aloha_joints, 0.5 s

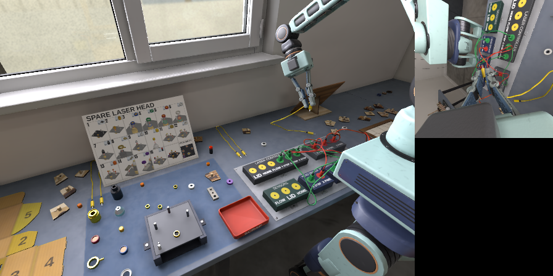R joints 29 47 34 92 -19 90 -104, 387 -44 240, -65 4 -76, 69 45 -57, 10. Torso joints 453. Base. Camera -118 592 587, 76 -32 -57, -41 -91 -4
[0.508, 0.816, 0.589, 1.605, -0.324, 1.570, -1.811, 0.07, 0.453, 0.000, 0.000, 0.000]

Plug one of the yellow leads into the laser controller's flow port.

[0.130, 0.866, 0.369, 1.616, -0.078, 1.508, -0.770, 0.00, 0.453, 0.000, 0.000, 0.000]
